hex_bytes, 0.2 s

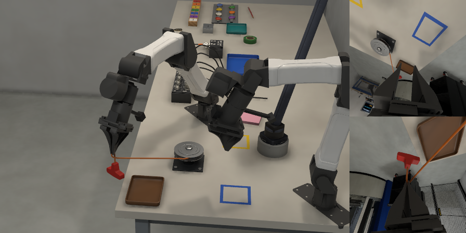R -169 905 1413, -30 85 -44, 92 13 -37, 2. L 157 876 1408, -39 91 14, 11 20 -97, 30. Camera 1037, 0 49 87, 100 -1 0

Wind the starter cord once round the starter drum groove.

9B964F70185F8AD99EFFF8208007F9812824829980
